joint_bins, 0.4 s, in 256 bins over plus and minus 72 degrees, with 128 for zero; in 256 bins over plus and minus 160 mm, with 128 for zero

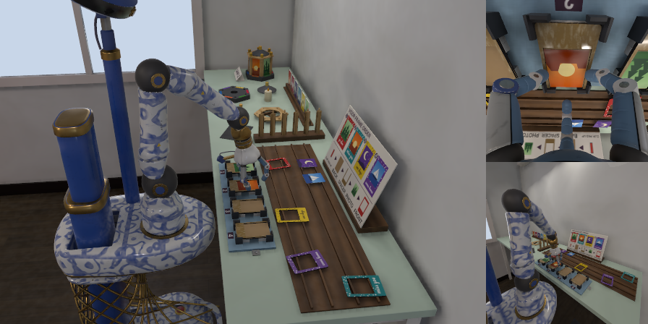R joints -4 -4 19 135 -5 38 -34, 379 131 45, 20 0 -98, 47 88 9, 63, tips 0 -40 146, 34 20 146, -34 20 147. Torso joints 439. Base. Camera 206 -1128 895, 9 85 -52, 99 -11 0

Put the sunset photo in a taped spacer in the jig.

128 127 128 124 129 134 127 117 128 128 128 127 128 129 128 128 128 128 128 128 128
